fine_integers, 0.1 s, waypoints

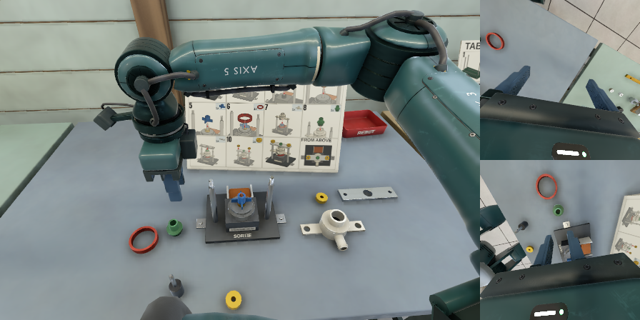R 412 10 948, 0 1 -100, 98 -20 0, 28. L 402 348 1014, 0 0 -100, 0 100 0, 110. Base. Head -16 42. Camera 110 -23 1264, 72 -20 -67, -27 -96 0
41161,1002,94806,-24292,-19814,-171,2832,40150,34793,101397,8,-31415,24,11000,0,0,0,-2742,7293

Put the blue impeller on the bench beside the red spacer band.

41029,-1742,95788,-24391,-19809,1,2832,40125,34761,101404,10,-31418,10,11000,6,-6,2,-2692,7290
